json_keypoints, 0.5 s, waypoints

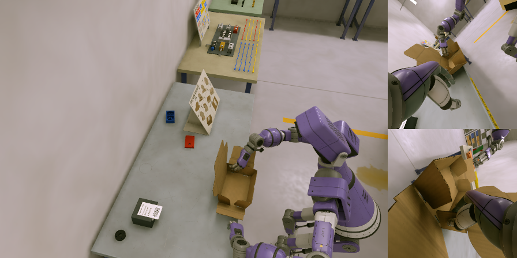R 536 -38 833, 57 12 -81, -22 98 0, 0, tips 15 41 124, 21 53 126, 4 53 125, -12 51 121. L 387 397 890, 24 -12 -96, -25 95 -18, 43, tips 15 -18 125, 21 -76 125, 4 -76 125, -12 -77 121. Base. Camera 327 1020 2202, 30 -64 -71, -90 -44 2
{"right": {"points": [467.8, -52.5, 930.4, 538.3, -47.3, 832.9, 533.9, -27.8, 832.8], "thumb": [15.4, 41.4, 123.9], "index": [20.8, 53.3, 125.6], "middle": [4.3, 52.5, 125.2], "ring": [-12.3, 51.4, 120.9]}, "left": {"points": [358.9, 410.9, 1005.9, 379.4, 426.3, 884.5, 395.4, 366.7, 895.9], "thumb": [15.2, -17.9, 124.7], "index": [21.4, -75.7, 125.3], "middle": [4.0, -75.6, 125.1], "ring": [-12.4, -76.7, 121.4]}, "base": [0.0, 0.0, 0.000]}

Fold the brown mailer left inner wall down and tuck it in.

{"right": {"points": [468.2, -52.7, 929.6, 538.6, -47.5, 832.0, 534.3, -28.0, 832.0], "thumb": [19.4, 76.7, 104.8], "index": [18.8, 30.8, 113.5], "middle": [4.8, 43.0, 120.6], "ring": [-11.3, 45.1, 117.7]}, "left": {"points": [359.2, 390.5, 933.7, 381.6, 403.4, 812.4, 397.9, 344.3, 825.3], "thumb": [14.5, -17.5, 124.6], "middle": [4.0, -75.5, 125.1], "ring": [-12.4, -76.8, 121.4]}, "base": [-0.1, 0.0, 0.000]}
